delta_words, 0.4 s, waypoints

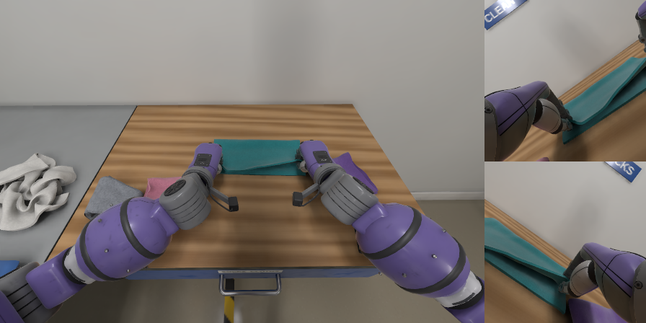R 163 425 358, -4 87 50, -5 -50 87, 0, tips 14 39 125, 18 53 126, 4 52 126, -12 47 121. L -69 425 348, 4 87 49, -7 49 -87, 0, tips 14 -40 125, 21 -52 126, 5 -49 124, -13 -47 121. Base. Head 0 50. Camera 1255, 0 77 64, 100 0 0

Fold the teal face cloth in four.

R down 3 near 4 tipaway 0t504528488i502482492m501491495r500500500 L down 3 near 4 tipaway 0t504471486i498519492m500506497r500500500 B500500500 E500499
